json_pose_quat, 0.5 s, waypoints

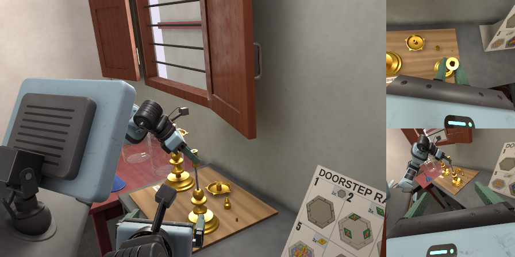R 405 -57 361, 20 94 -28, 96 -24 -11, 110. L 505 399 263, 61 4 -79, 7 -100 0, 18. Base. Camera 420 -587 718, 9 94 -34, 99 -12 -9
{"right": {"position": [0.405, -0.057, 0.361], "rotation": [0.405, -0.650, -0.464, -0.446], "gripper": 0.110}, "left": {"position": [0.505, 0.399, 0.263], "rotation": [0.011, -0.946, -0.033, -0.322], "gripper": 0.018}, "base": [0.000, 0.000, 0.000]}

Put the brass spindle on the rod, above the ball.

{"left": {"position": [0.505, 0.399, 0.214], "gripper": 0.009}}
